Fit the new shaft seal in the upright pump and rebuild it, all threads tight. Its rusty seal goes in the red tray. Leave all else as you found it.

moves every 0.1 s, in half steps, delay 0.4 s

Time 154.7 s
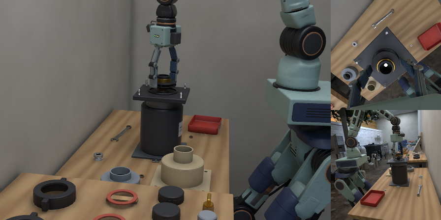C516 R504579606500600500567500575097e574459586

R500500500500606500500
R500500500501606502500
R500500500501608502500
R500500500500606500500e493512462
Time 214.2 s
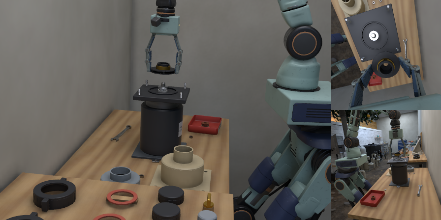C516 R504573628500600500401500510087e575459602

R500516465497474499500
R501514486499482498500
R501508497500490500500
hold
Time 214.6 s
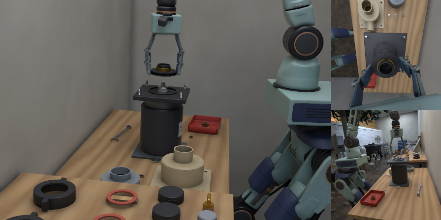C516 R504571609499600501402500483087e580457598

R500500500
hold
hold
R500506500
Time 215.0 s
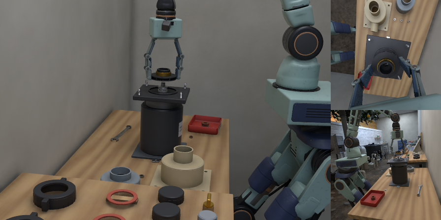C516 R504574606500600500404500471087e578457597

R500514500
R500518500
R500514500
R502512499
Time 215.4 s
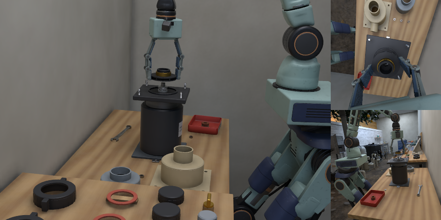C516 R504574606500600500404500471087e579457597

R500512500
hold
hold
R500506500498544501500
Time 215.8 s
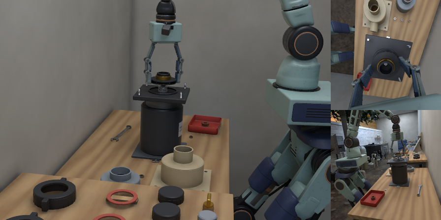C516 R504577606500600500404500471087e577458597

R500506500498588501500e496502481
R500506500500606500500
R500504500500604500500
R500504500500606500500
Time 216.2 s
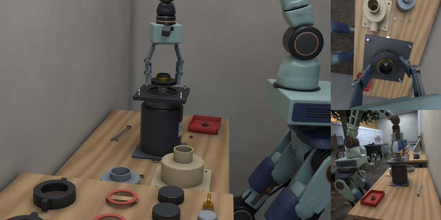C516 R504578606500600500403500475087e576458597

R500504500500608500500
R500504500500608500500
R500504500500606500500
R500504500500606500500
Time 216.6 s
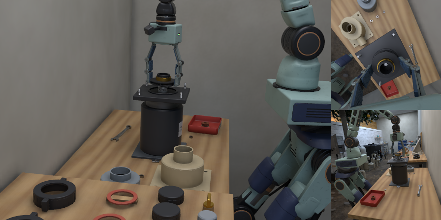C516 R504578606500600500413500549087e576458593

R500504500500606500500
R500504500500606500500
R500504500500606500500
R500502500500608500500e495506473
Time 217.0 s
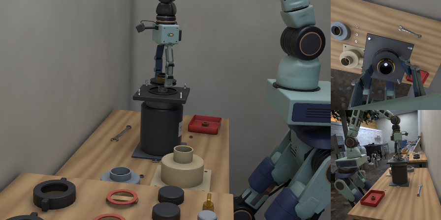C516 R504578606500600500475500597087e575458590

R500502500500608500500
R500502500500606500500
R500502500500608500500
R499502498500608500500
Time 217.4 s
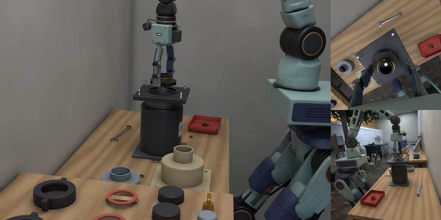C516 R504578606499600500551501586087e575459587

R499502498500606500500
R499502498500606500500
R499502498500606500500
R499500498500608500500
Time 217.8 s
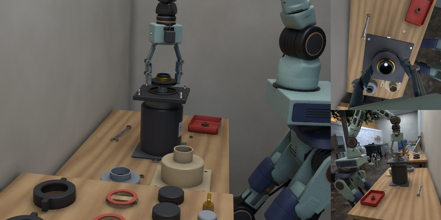C516 R504578606499600500597501523087e574460581

R499500498500606500500e491514461
R499500498500604500500
R499500498500598500510
R497500499498562501500
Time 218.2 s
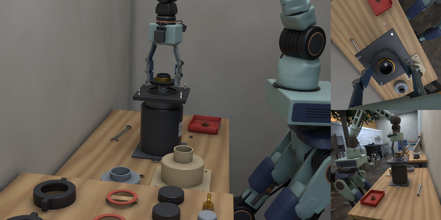C516 R504578606500600500584500446087e573462576

hold
R501500502500502500500
R503500501500492500500
R500500500500456500500
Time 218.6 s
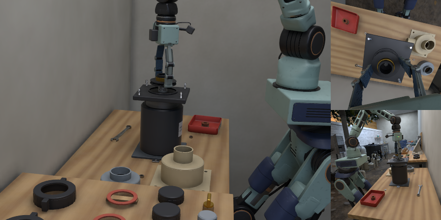C516 R504578605500600500527500404093e571465568

R500500500500416500500
R500500500500396500500
R500500500500396500500
R500500500500396500500
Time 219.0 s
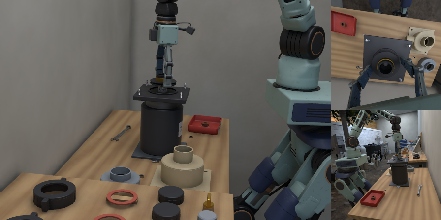C516 R504578605499600499529500404097e571465567

R500500500500392500500
R500500500500396500500
R500500500500396500500
R500500500500394500500e505496520
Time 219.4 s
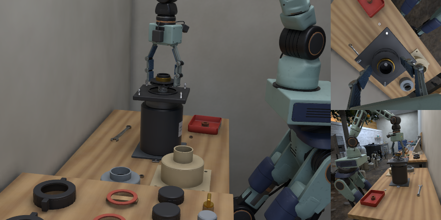C516 R504578606500600499587500451097e573462575

R500500500500392500500
R500500500500394500500
R500500500498396501500
R500500500498396501500
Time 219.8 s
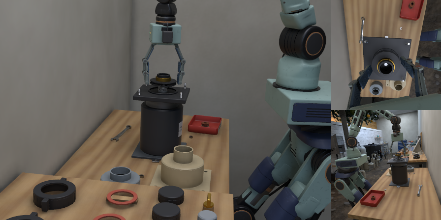C516 R504578606500600500596500528097e574460581

R500500500500396500500
R500500500500394500500
R500500500500396500500
R500500500500394500500
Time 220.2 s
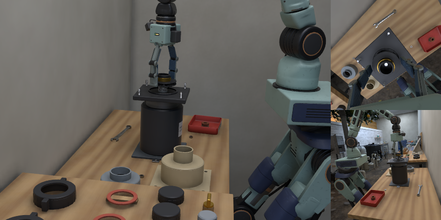C516 R504578606500600499547501588097e575459586

R500500500500394500500
R500500500500394500500
R500502500500394500500
R500502500500394500500e501498509
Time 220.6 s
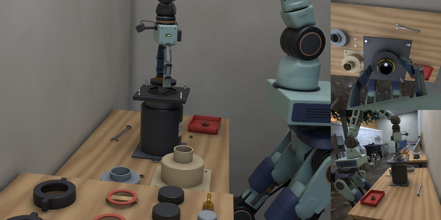C516 R504578606500600499470500595097e575459590

R500500500500396500500
R500500500500396500500
R501500502500394500500
R500500500498394501500
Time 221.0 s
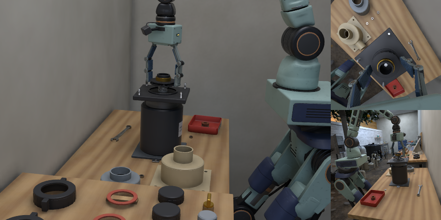C516 R504578606500600500410500544097e576458594

R500500500498394501500
R500500500500394500500
R500500500501402502500
R500500500500438500500
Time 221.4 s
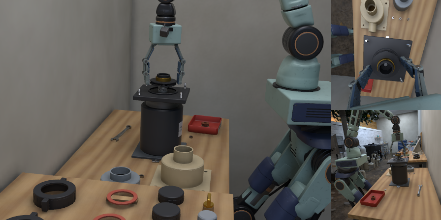C516 R504578606500600500405500468097e576458596

R500500500500478500500
hold
hold
R500500500500502500460
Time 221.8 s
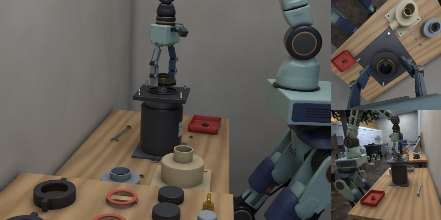C516 R504578606500600500452500412097e576458600

R500500500500500500460
R500500500500500500460
R500500500500500500460
R499500498500500500490
R500500500500500500490
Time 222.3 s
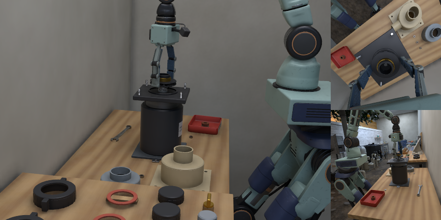C516 R504578606500600500455500410097e576458600

R500500500498508501490
R500500500500544500500
R499500498500584500500
R499500498500602500500
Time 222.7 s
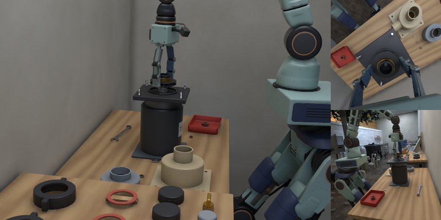C516 R504578606500600500456500410086e576458600

R499500498500606500500
R499500498500606500500e499500479
R499500498500608500500
R499500498500608500500
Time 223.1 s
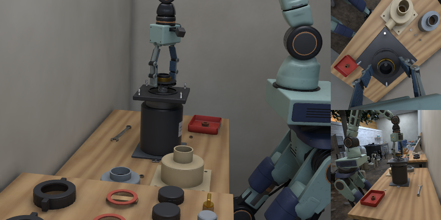C516 R504578606500600500429500429086e576458599

R499500498500606500500
R499500498500608500500
R499500498500606500500
R499500498500606500500
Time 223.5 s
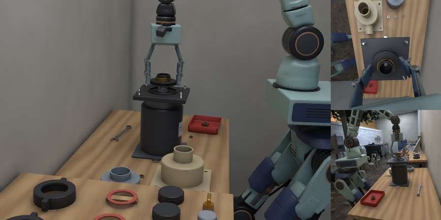C516 R504578606500600500400500501086e576458595

R499500498500606500500
R499500498500608500500
R499500498500608500500e497502476
R499500498500608500500
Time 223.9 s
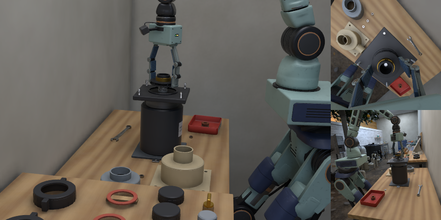C516 R504578606500600500431500572086e576458592

R499500498500606500500
R500500500500604500500
R500500500500606500500
R500500500500606500500
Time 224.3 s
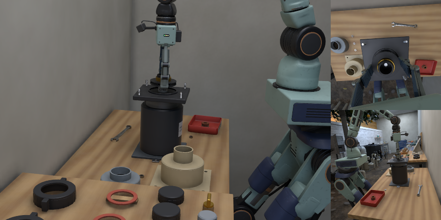C516 R504578606500600500503500600086e575459588

R500500500500606500500
R500500500500604500500
R500500500500606500500e493510469
R500500500500608500500
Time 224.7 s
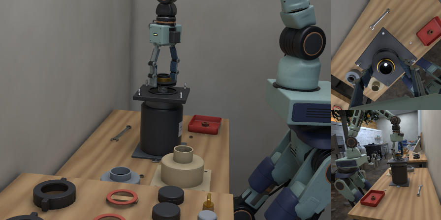C516 R504579606500600500574501567086e574459584

R500500500500608500500
R500500500500606500500
R500500500500604500500
R500500500500608500500
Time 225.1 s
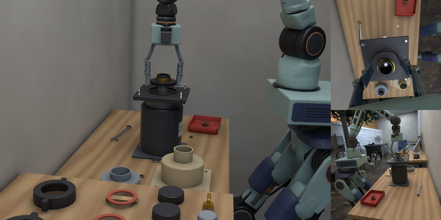C516 R504579606499600500600501494086e574461579

R500500500499598498511
R500500500499560498500
R500500500500522500500
hold
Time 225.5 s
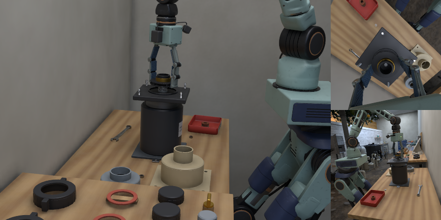C516 R504579606499600500565500424086e572463572

R500500500500492500500
R500500500500456500500
R500500500500416500500
R501500502500396500500
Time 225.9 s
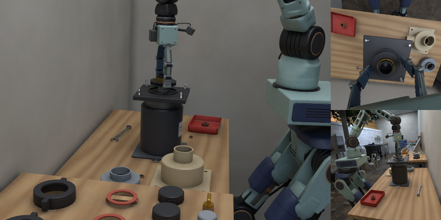C516 R504579606499600500523500403097e571465567

R500500500500394500500
R500500500500394500500e504490526
R500500500500396500500
R499500498500394500500
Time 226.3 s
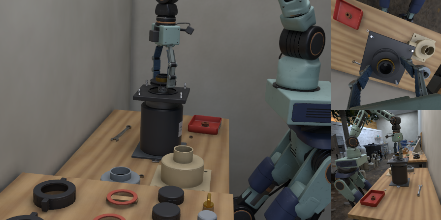C516 R504579606500600500553500415097e572464571

R500500500500394500500
R500498500500394500500
R500498500500396500500
R500500500500394500500
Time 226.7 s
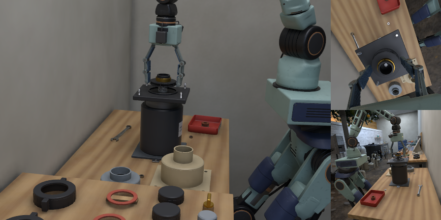C516 R504579606500600500598500479097e573461577

R500500500500396500500
R500500500500394500500
R500500500500394500500
R500502500500392500500
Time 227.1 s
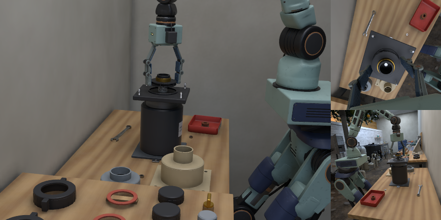C516 R504579606500600500583500555097e574459583

R500500500500394500500
R500500500500396500500
R500500500500396500500
R500500500500394500500e501500509
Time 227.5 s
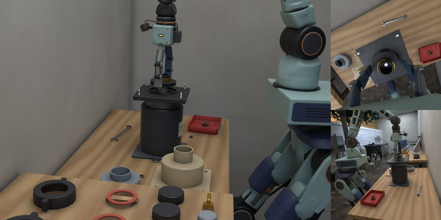C516 R504579606499600500519500598097e575459588

R500500500500392500500
R500500500500394500500
R498500501500396500500
R500500500500396500500
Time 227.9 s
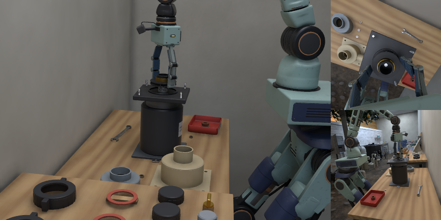C516 R504579606499600500443500582097e575458592

R500500500500394500500
R500500500500396500500
R500500500500396500500
R500500500500394500500
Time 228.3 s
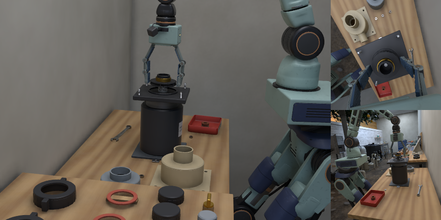C516 R504579606500600500401500516097e576458595

R500500500500402500500
R500500500500438500500
R502500499500480500500
hold
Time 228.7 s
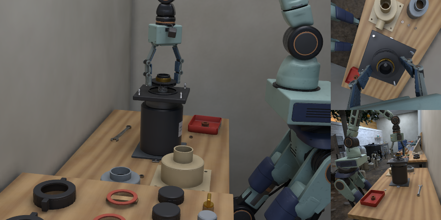C516 R504579606500600500420500441097e576458598

R500500500
R498500501498500501460
R500500500498500501460
R500500500500500500460
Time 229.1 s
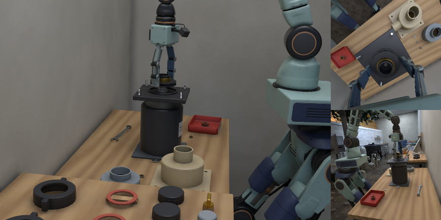C516 R504579606500600500456500410097e576458601

R499500498500500500460
R499500498500500500490
R499500498500500500490
R499500498500508500490
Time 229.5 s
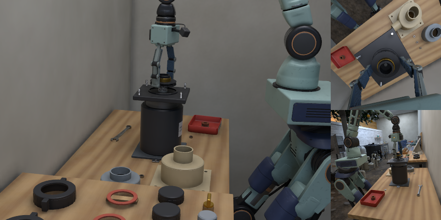C516 R504579606499600499456499410090e576458601

R499500498500544500500
R499500498500584500500
R499500498500604500500
R499500498500608500500
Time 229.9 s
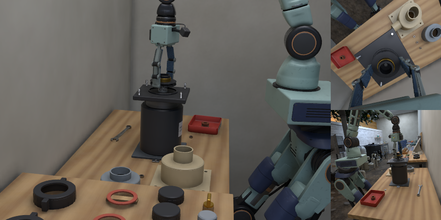C516 R504579606500600499456499410087e576458601

R499500498500608500500
R499500498500606500500e496502477
R499500498499608498500
R499500498499608498500
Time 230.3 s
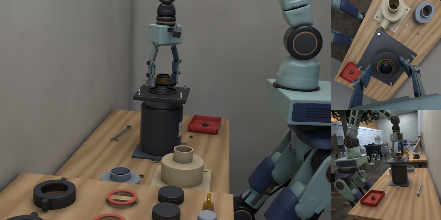C516 R504579606499600499417499444087e576458599

R499500498499606498500
R499500498499606498500
R499500498499610498500
R499500498499606498500
